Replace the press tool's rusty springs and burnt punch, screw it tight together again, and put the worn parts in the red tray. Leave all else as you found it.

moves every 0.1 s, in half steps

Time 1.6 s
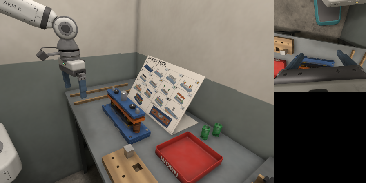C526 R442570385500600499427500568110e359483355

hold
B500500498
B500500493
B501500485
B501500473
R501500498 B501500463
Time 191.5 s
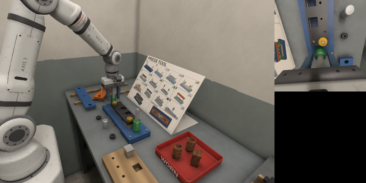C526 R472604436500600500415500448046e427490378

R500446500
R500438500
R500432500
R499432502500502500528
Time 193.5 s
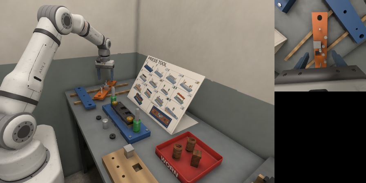C526 R452600492500600499401501514074e424508410

R499522502502514501500
hold
hold
R501500498500500500500
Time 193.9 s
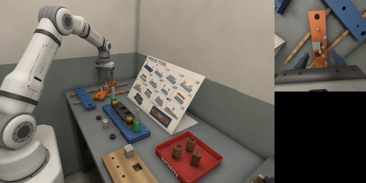C526 R452602492500600500402500518074e424509411

hold
hold
R500508500
R502520501500502500500
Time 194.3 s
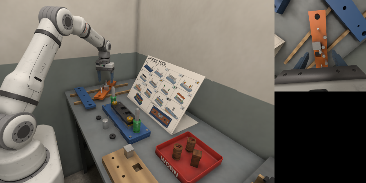C526 R452603492500600500402500519074e425509411

R502534501
R501542498
R500546500
R500546500
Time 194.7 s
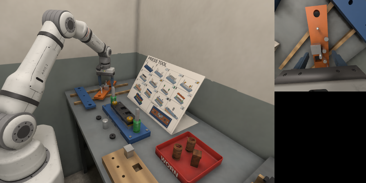C526 R453613492500600500402500519074e426511413

R498540499
R498526499
R500512500
hold
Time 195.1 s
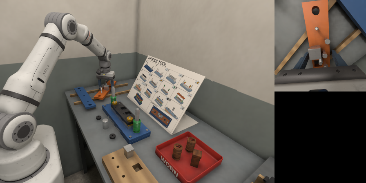C526 R452618492500600500402500519074e426514415

hold
R500498500500500500460
R500500500500500500460
R500500500500500500460
hold
R498498499500500500460
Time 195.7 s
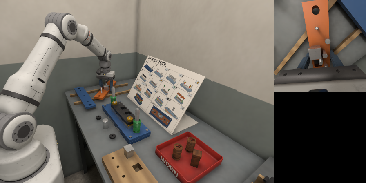C526 R452618492500600500402500519058e426514416

R501500498500500500460
R501500498500500500490
R501500498500500500490
R501500498500500500490
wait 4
R501484498
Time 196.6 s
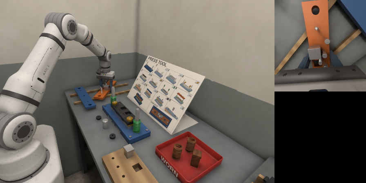C526 R452618492500600500402500519058e426514416

R501466498
R503444500500496500500
R504426498501492498500
R515406493501488498500
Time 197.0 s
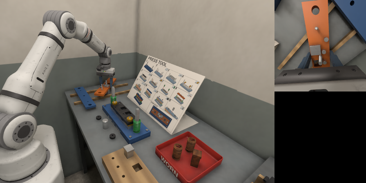C526 R453610492500600499401500516058e426511413

R527396487503486500500
R541402478503484500500
R553416469501484498500
R562430464500486500500
